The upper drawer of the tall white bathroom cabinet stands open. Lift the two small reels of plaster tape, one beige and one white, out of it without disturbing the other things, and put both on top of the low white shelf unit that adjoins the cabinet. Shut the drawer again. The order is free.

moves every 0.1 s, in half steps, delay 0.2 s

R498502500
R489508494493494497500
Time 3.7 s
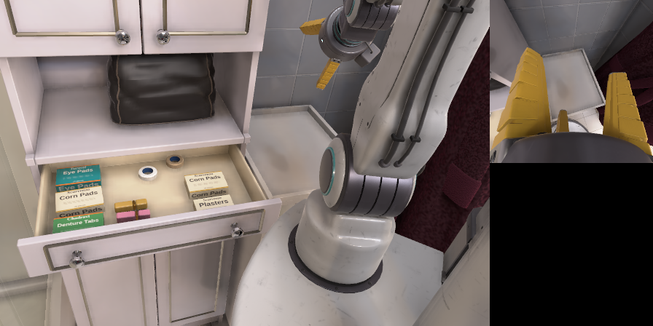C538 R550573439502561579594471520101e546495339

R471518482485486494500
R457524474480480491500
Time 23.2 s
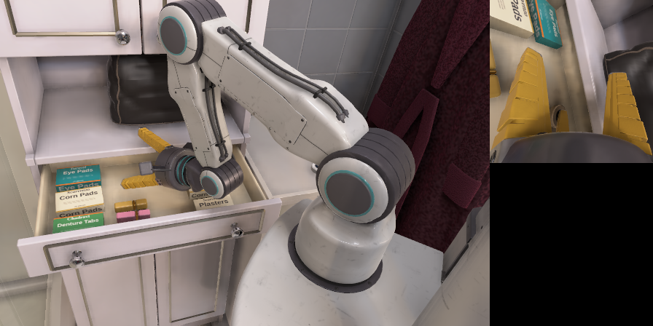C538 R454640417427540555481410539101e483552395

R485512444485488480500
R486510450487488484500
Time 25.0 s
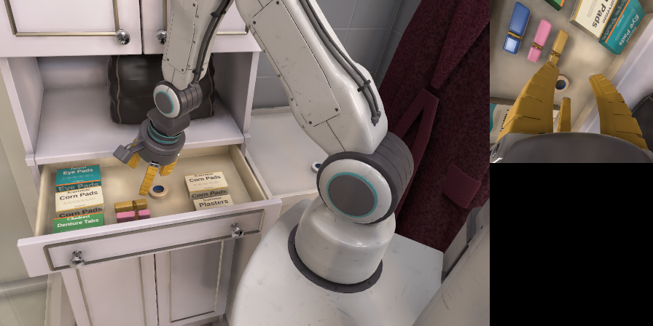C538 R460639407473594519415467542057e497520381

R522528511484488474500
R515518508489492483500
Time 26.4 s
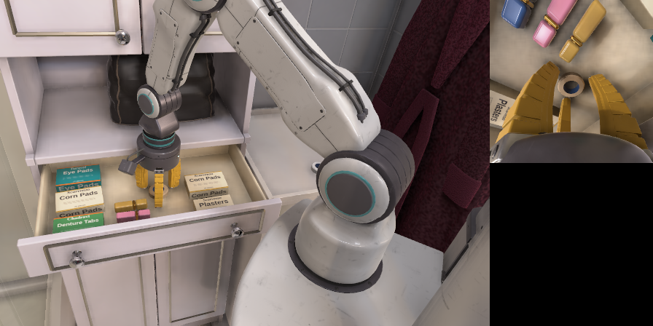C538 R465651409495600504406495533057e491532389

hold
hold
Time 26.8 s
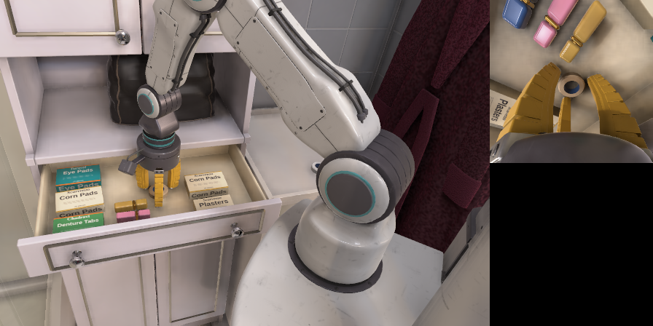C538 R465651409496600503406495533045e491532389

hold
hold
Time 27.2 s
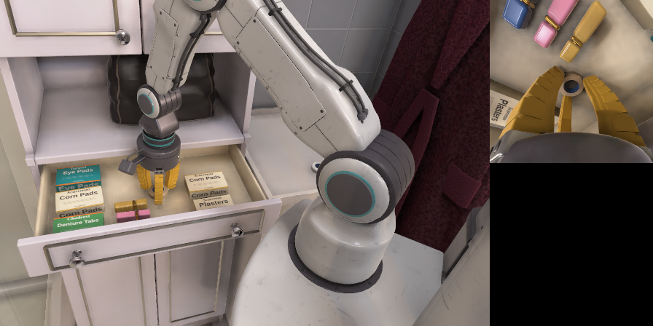C538 R465651409495600503406495533037e491532389

R502488502500500502500
R504468501503502504500
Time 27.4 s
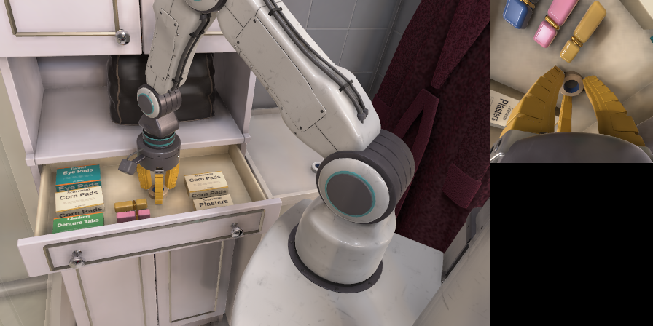C538 R465651409495600503406495533036e491532389

R514454500505502507500
R522454499508504511500
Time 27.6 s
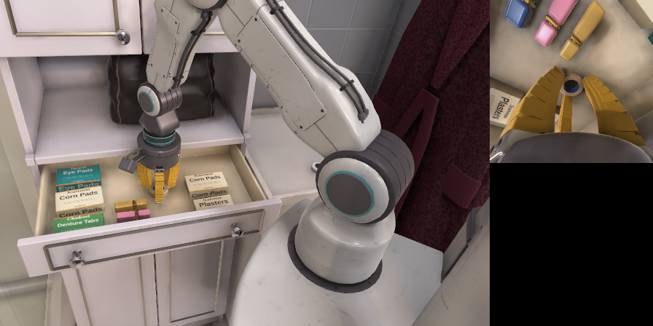C538 R465648409494600504406493533036e493529388

R518472499
hold
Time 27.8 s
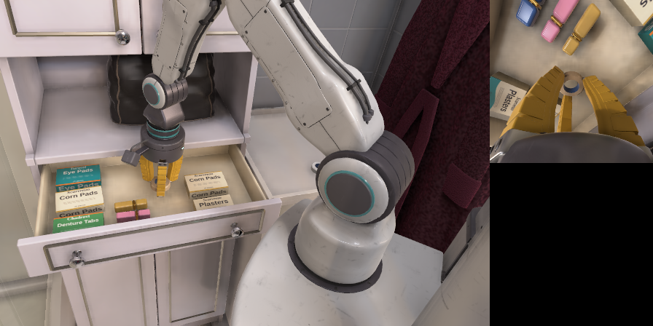C538 R467644409492599507406490534036e495526387

R500502502500500500500
hold
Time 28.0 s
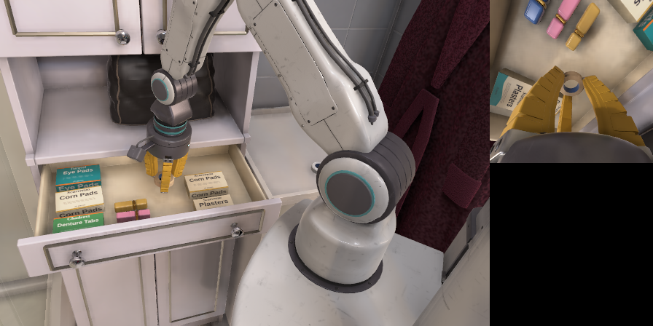C538 R468641409489599508407487535036e498522385

hold
R521484505505504505500
R544468511508510511500
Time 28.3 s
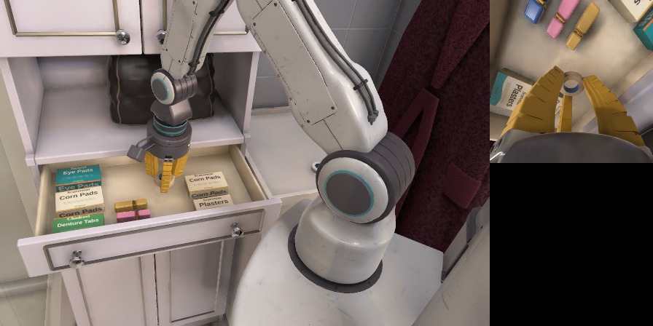C538 R468641409489599508407487535036e498522385

R572460517510518513500
R587462527510524511500
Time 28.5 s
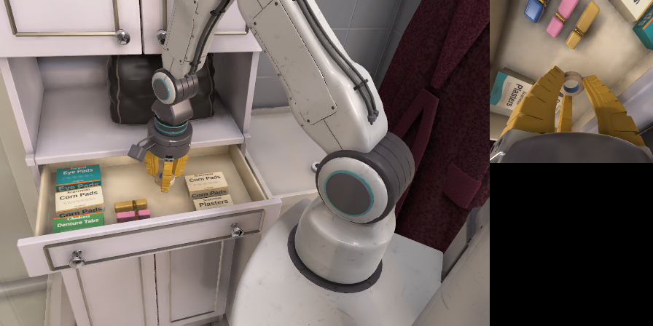C538 R471639410487599511408484536036e503518385

R599468535510530511500
R603476538507534507500
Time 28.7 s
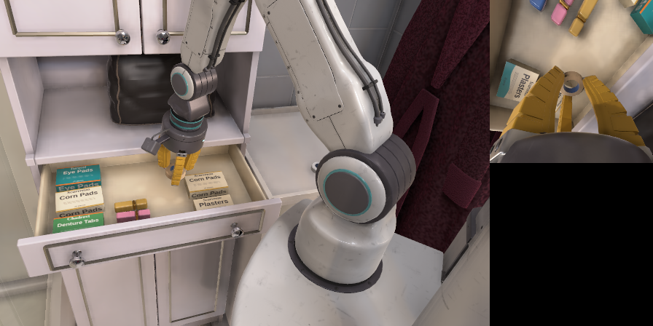C538 R477636411484598515411479540036e506516384

R608484542505536503500
R608492546504536501500
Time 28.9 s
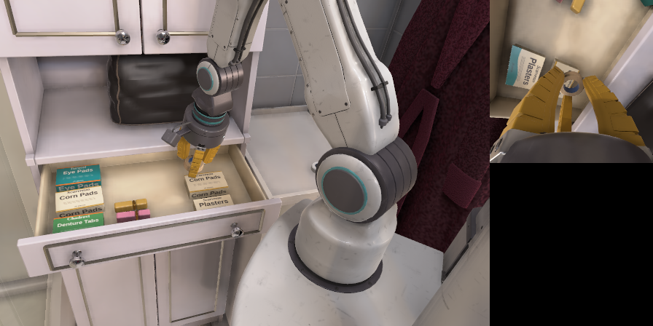C538 R487632414482596520417474549036e513511384

R609502548502536500500
R607508550500538498500
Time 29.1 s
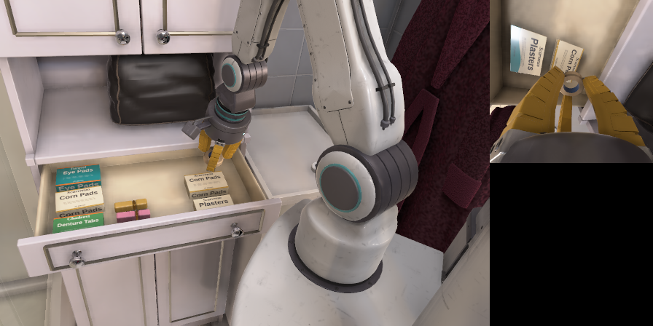C538 R497629418483596524424472559036e520509385

R607518550496538499500
R605526550493538497500
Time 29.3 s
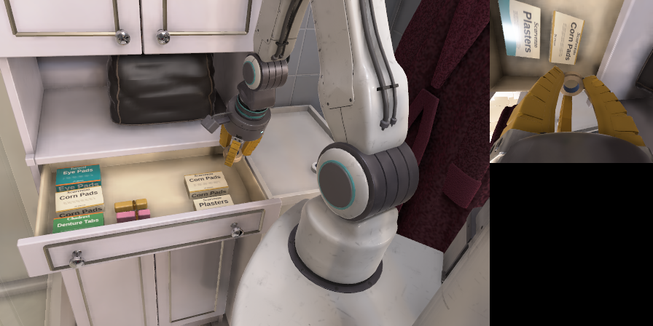C538 R511629423487595528435471570036e528509389

R603536552491536497500
R598544555489534498500
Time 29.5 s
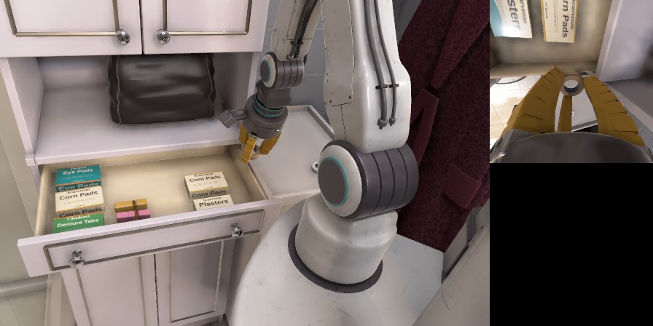C538 R521631428491596527446472579036e534510394

R590556557486532498500
R580566556482528499500
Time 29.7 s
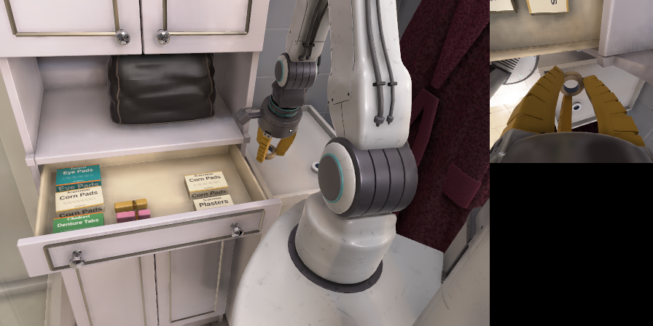C538 R528634432494596526454475585036e536512397

R561576553480522499500
R540580546480514499500
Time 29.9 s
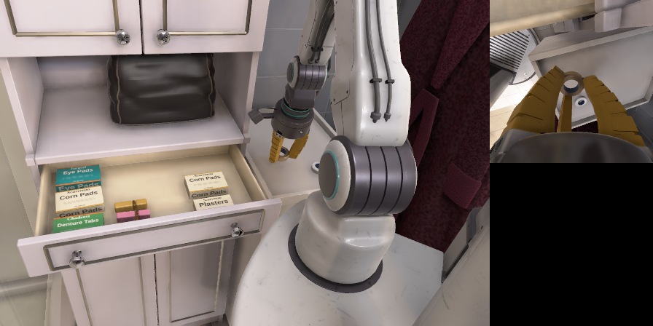C538 R538639438498598521464479591036e541517404

R519574531486508500500
R506560515492504499500
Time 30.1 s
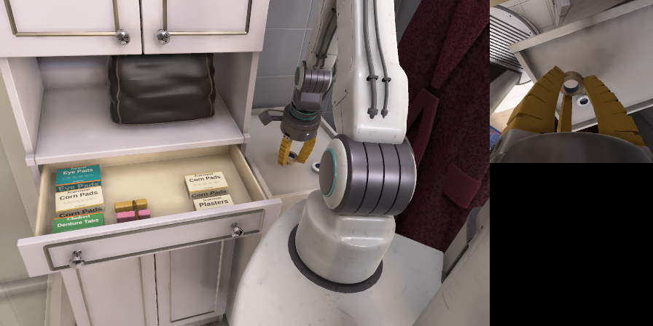C538 R544647444500599514472487595036e545525411

R501542504
R500528502500500500524
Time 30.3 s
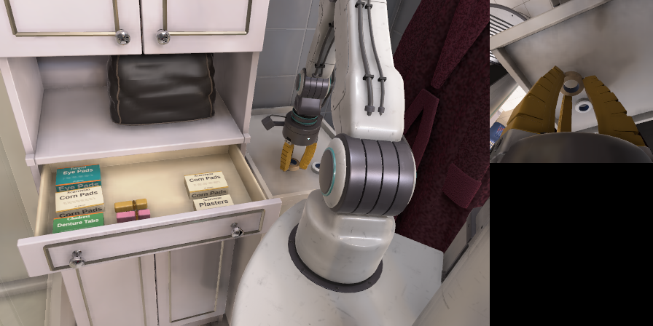C538 R547655448500600507476493597036e547533417

R500514500
R498506500
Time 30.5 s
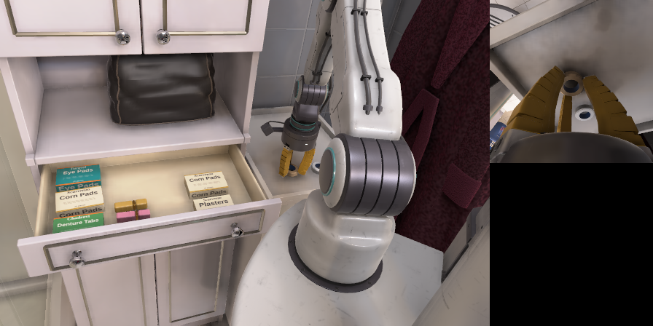C538 R547659448500600506476495597036e547537420

hold
hold
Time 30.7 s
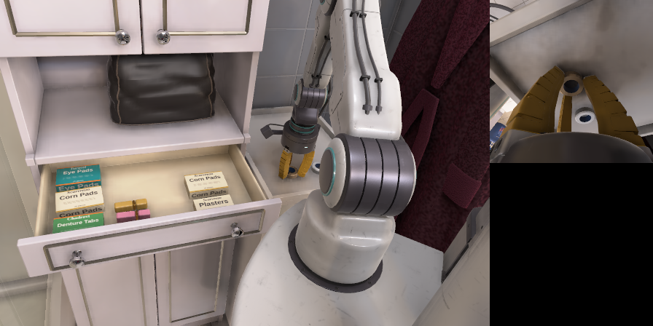C538 R547660448500600506476494597036e547538421

hold
hold
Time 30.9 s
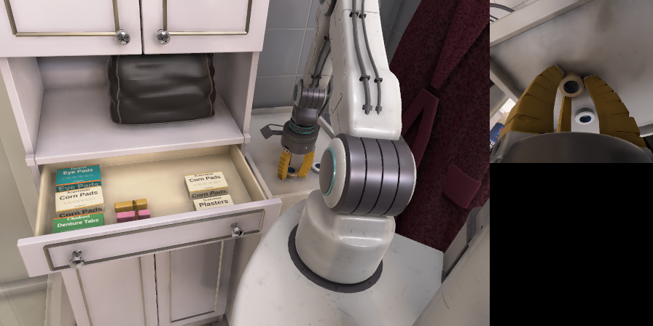C538 R547661448500600506476494597046e547538421

hold
hold
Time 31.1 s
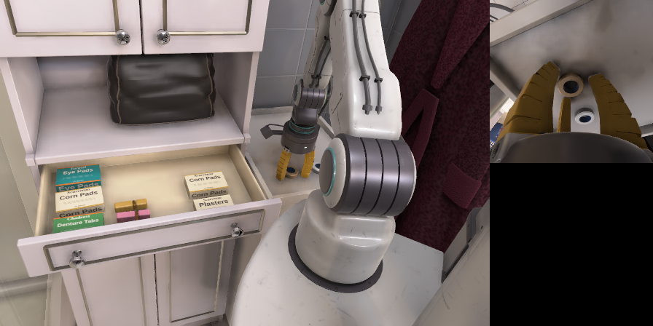C538 R547661448500600506476494597057e547538421

hold
R500488498
R500472498
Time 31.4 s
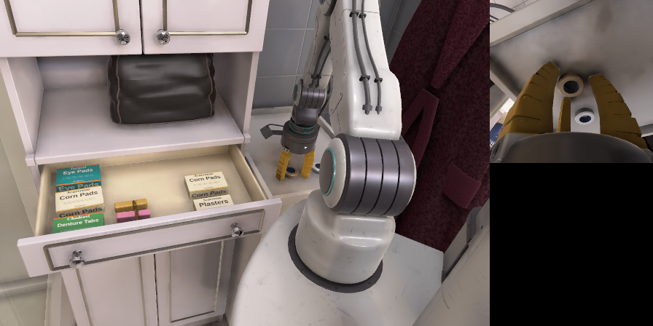C538 R547661448500600506476494597057e547538421

R499456492504500499500
R495446483506500499504
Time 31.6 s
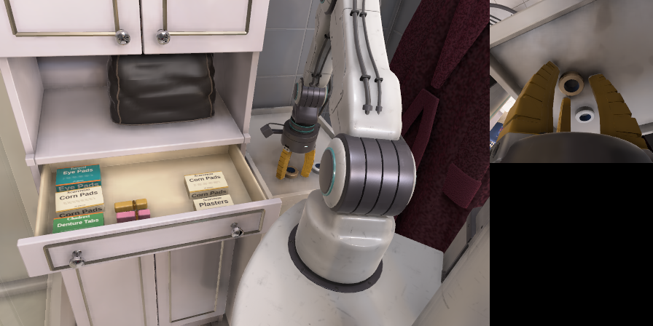C538 R547658448500600506476494597057e547536419

R482434464508498501500
R467430446510494500512
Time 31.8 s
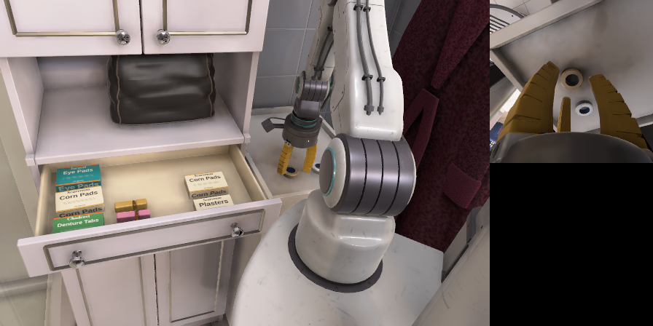C538 R547654447500600508476492597057e547533418

R451432435510490500500
R439440433511486502519
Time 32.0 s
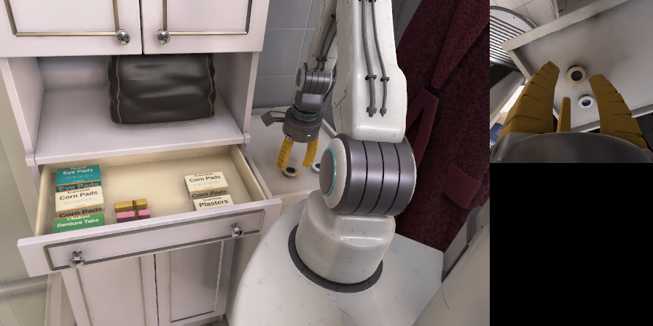C538 R543644441500599512474488596057e544522409

R429448432507482503500
R423454433504478501511
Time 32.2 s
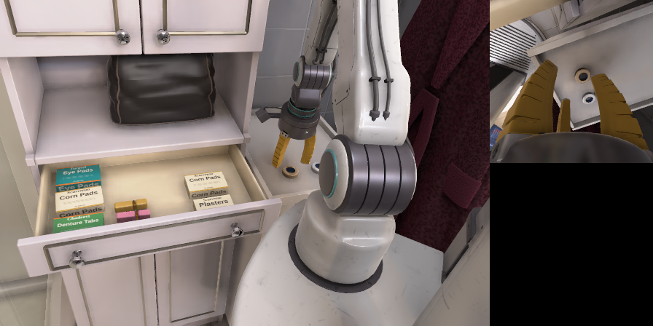C538 R537637433498599517469484594072e541515401

R417458434502476502500
R412462433500474502507
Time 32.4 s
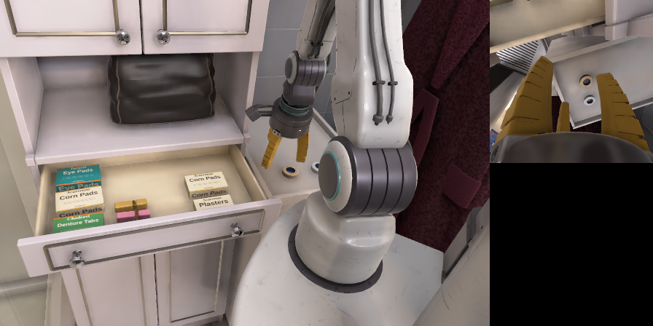C538 R532633428497598518464482592079e539512397

R408468431498472502500
R406472430498470502507
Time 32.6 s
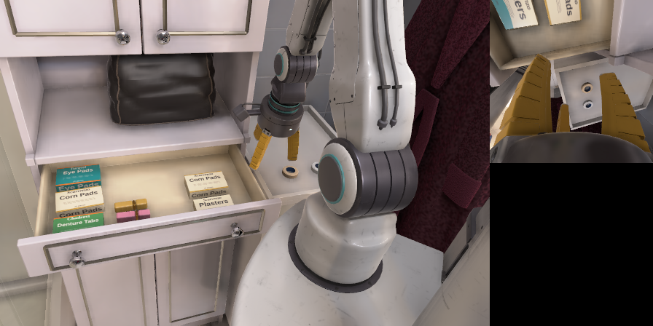C538 R523628421494598519456480588086e535507389

R406476428496468501500
R407480424496466501506
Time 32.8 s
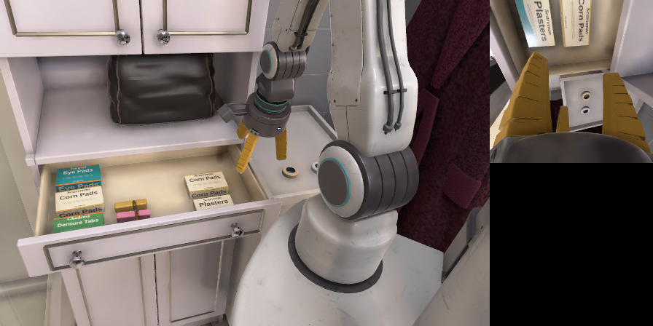C538 R514624414491598518447480583092e531504382

R408488417496466501500
R411492411496466501500
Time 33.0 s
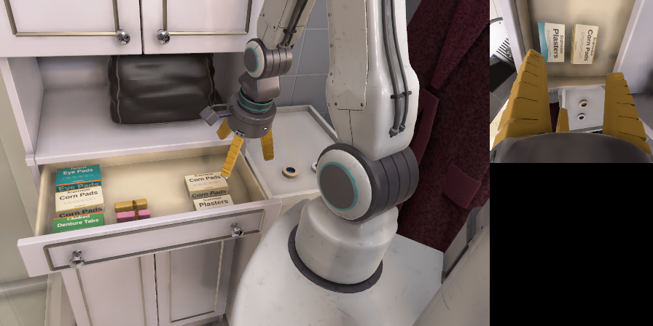C538 R503621405489598515435481574100e527502373

R417498408498466502500
R422502403498466502500
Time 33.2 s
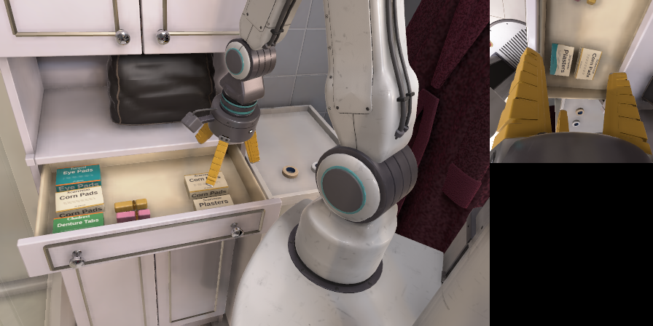C538 R497620398487598513428482568101e526501371

R427510398498466502500
R431518396498466502500
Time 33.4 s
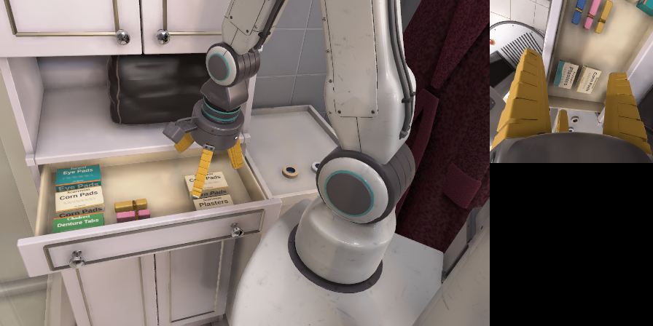C538 R487620387485598510419482556101e521501364

R436528393499468504500
R443536394499470506500
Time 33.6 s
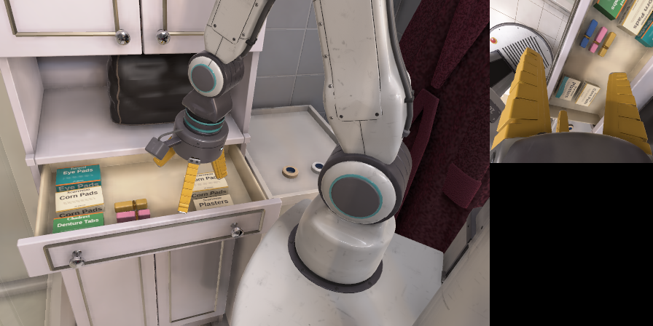C538 R482621379483598508414481548101e519501362

R450548399499472506500
R453562406499476508500
